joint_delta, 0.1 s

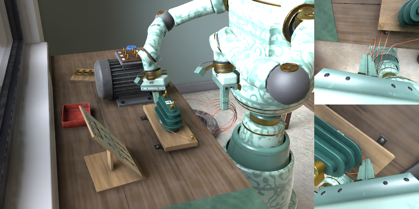R joints 73 33 -88 97 104 -87 42, 441 -95 50, -13 21 -97, 70 -67 -24, 0. L joints 87 47 -88 140 125 -122 -55, 309 188 183, -6 12 -99, -17 -98 -10, 1. Torso joints 293. Base. Camera 789 1015 716, -25 -83 -49, -96 29 0

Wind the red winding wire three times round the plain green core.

R501503498503502496503500 L470582551520493499347499 B500500500
